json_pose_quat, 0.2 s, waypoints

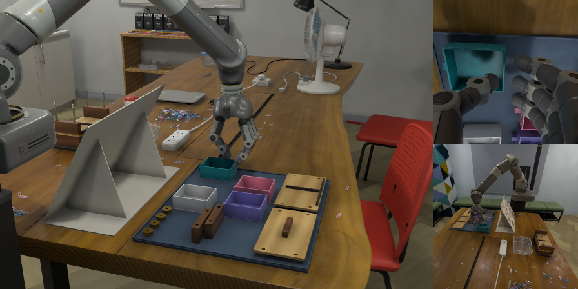R 516 -414 83, 0 -5 -100, 1 -100 5, 17, tips 0 -22 176, 30 19 178, 0 19 178, -30 20 178. Base. Camera -765 -788 609, 89 30 -35, 32 -95 0
{"arm": {"position": [0.516, -0.414, 0.083], "rotation": [0.025, 1.000, 0.005, -0.002], "gripper": 0.017, "thumb": [0.000, -0.022, 0.176], "index": [0.030, 0.019, 0.178], "middle": [0.000, 0.019, 0.178], "ring": [-0.030, 0.020, 0.178]}, "base": [0.000, 0.000, 0.000]}

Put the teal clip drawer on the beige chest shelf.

{"arm": {"position": [0.517, -0.414, 0.062], "rotation": [0.025, 1.000, 0.004, -0.001], "gripper": 0.018, "thumb": [0.000, -0.021, 0.175]}}
